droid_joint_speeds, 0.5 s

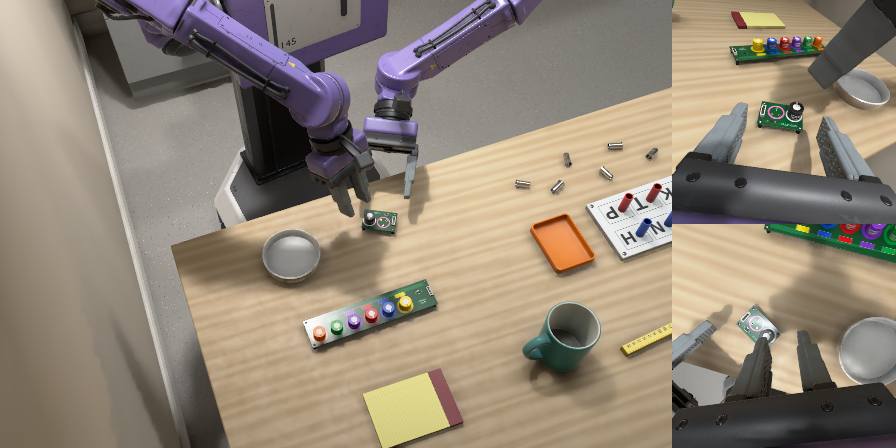R joints 155 22 33 112 118 51 19, 512 -117 88, 33 11 -94, 32 -95 0, 30. L joints 110 32 64 129 0 61 84, 487 -46 48, 74 -54 -40, -59 -81 0, 76. Torso joints 568. Camera 1129 -445 1096, -49 23 -84, 45 89 -2

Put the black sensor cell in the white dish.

[-0.11, -0.18, 0.00, -0.03, 0.04, -0.18, 0.16, 0.68, -0.12, -0.12, -0.01, -0.20, -0.04, -0.07, 0.04, 0.19, 0.000]
